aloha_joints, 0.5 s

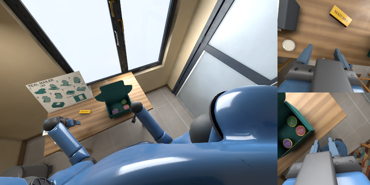R joints -27 -8 123 -16 -102 46, 411 -117 138, 32 -14 -94, -41 -91 0, 32. L joints 31 4 106 7 -95 -24, 457 412 104, 26 2 -97, 9 -100 0, 75. Torso joints 687. Base. Camera 99 -22 862, 54 -17 -82, -30 -95 0
[0.542, 0.062, 1.841, 0.118, -1.665, -0.422, 0.80, -0.464, -0.135, 2.144, -0.276, -1.772, 0.794, 0.34, 0.687, 0.000, 0.000, 0.000]

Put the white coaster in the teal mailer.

[0.815, 0.168, 1.627, 0.171, -1.592, -0.697, 0.80, -0.464, -0.134, 2.143, -0.277, -1.772, 0.795, 0.34, 0.687, 0.000, 0.000, 0.000]
